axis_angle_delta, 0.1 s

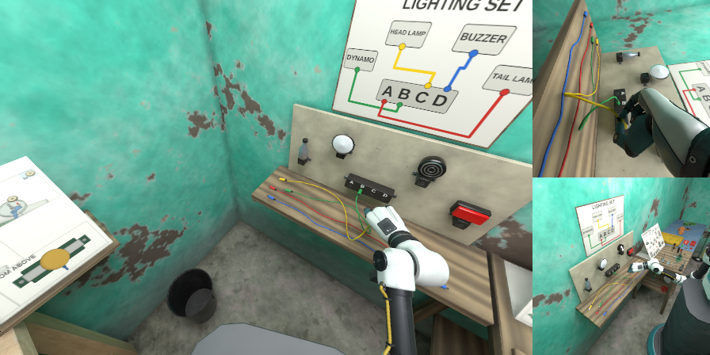R 542 -250 103, 70 -31 -64, 62 71 34, 1, tips 17 34 107, 18 57 108, 7 45 63, -10 43 56, -22 41 51. Base. Head 13 41. Camera 91 16 649, 71 17 -68, 22 -98 -1

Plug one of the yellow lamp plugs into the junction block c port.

position: 3.3 2.0 -1.2; rotation: 0.03 0.60 0.80 15.6; gripper: 0.0; thumb: 0.2 1.1 -0.6; index: 0.2 -1.0 -0.6; middle: 0.0 0.0 0.0; ring: 0.0 0.0 0.0; little: 0.1 -0.1 0.1
base: 0.0 0.0 0.0
head: 0.0 0.1
